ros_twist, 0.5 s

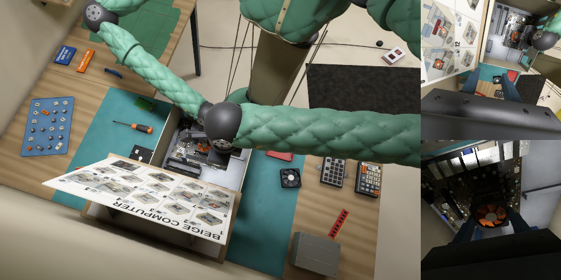R 606 31 67, 19 7 -98, -34 94 0, 69. L 714 188 462, 0 0 -100, -94 -34 0, 46. Base. Camera 901 297 1138, -28 -23 -93, -60 80 -1

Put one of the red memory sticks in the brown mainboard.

right_twist: {linear: {x: -0.001, y: 0.000, z: 0.001}, angular: {x: 0.00, y: 0.00, z: 0.00}}
right_gripper: {position: 0.080}
left_twist: {linear: {x: -0.001, y: -0.001, z: 0.001}, angular: {x: 0.00, y: 0.00, z: 0.00}}
left_gripper: {position: 0.046}
cmd_vel: {linear: {x: 0.000, y: 0.000}, angular: {z: 0.000}}
